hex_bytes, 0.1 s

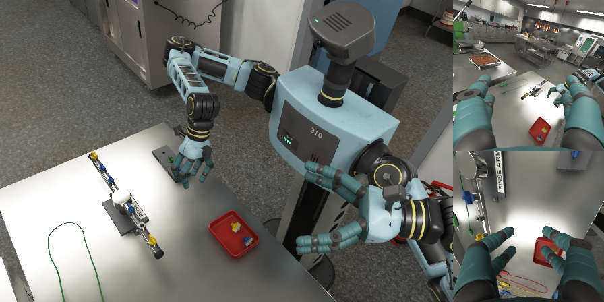R -56 736 629, -13 96 -26, 70 28 66, 42, tips 18 -29 131, 19 29 131, -19 28 131, -19 -29 131. L 163 448 331, -95 19 25, 20 -24 95, 112, tips 19 66 131, 19 -66 131, -19 -66 131, -19 66 131. Base. Camera 1738, 4 70 71, 100 -6 0

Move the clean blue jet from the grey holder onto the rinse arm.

92B89183A7717828569E1800800800800800800800800800800800800800800800800800800000800800800800800800800800800800800800800800800
